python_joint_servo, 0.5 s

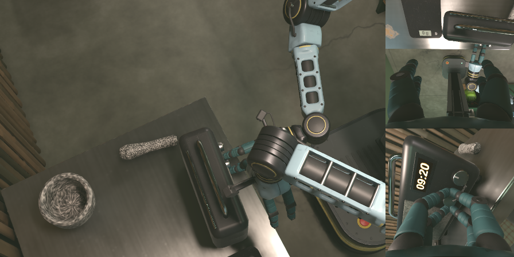R joints 27 23 -74 98 129 75 71, 538 -68 907, 99 -10 -13, -16 -37 -91, 0, tips 19 -4 130, 19 5 131, -19 5 130, -19 -5 130. L joints 111 20 -97 72 -71 97 -38, 529 83 1136, 0 0 -100, 0 -100 0, 112, tips 19 66 131, 19 -66 131, -19 -66 131, -19 66 131. Torso joints 730. Camera 723 351 2284, -9 -36 -93, -90 42 -7
right.servo_j([0.476, 0.409, -1.294, 1.712, 2.243, 1.301, 1.242])
right.gripper.move(0.000)
right.move_thumb(0.019, -0.004, 0.130)
right.move_index(0.019, 0.005, 0.131)
right.move_middle(-0.019, 0.005, 0.130)
right.move_ring(-0.019, -0.005, 0.130)
left.servo_j([1.944, 0.350, -1.688, 1.259, -1.241, 1.691, -0.663])
left.gripper.move(0.112)
left.move_thumb(0.019, 0.066, 0.131)
left.move_index(0.019, -0.066, 0.131)
left.move_middle(-0.019, -0.066, 0.131)
left.move_ring(-0.019, 0.066, 0.131)
torso.move(0.730)

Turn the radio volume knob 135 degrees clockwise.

right.servo_j([0.472, 0.431, -1.344, 1.766, 2.233, 1.361, 1.119])
right.gripper.move(0.003)
right.move_thumb(0.019, -0.014, 0.131)
right.move_index(0.019, 0.013, 0.130)
right.move_middle(-0.019, 0.013, 0.130)
right.move_ring(-0.019, -0.013, 0.130)
left.servo_j([1.945, 0.351, -1.688, 1.261, -1.241, 1.691, -0.662])
